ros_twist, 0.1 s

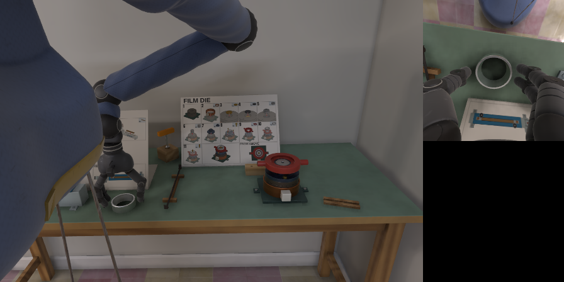R 491 4 854, 0 -1 -100, -20 98 -1, 94, tips 0 -59 177, 15 57 178, -15 57 178. Base. Camera -254 -434 1410, 90 15 -41, 15 -99 -4

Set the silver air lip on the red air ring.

twist: {linear: {x: 0.000, y: 0.000, z: 0.000}, angular: {x: 0.00, y: 0.00, z: 0.00}}
gripper: {position: 0.094}
thumb: {thumb_x: 0.000, thumb_y: 0.000, thumb_z: 0.000}
index: {index_x: 0.000, index_y: 0.000, index_z: 0.000}
middle: {middle_x: 0.000, middle_y: 0.000, middle_z: 0.000}
cmd_vel: {linear: {x: 0.000, y: 0.000}, angular: {z: 0.00}}
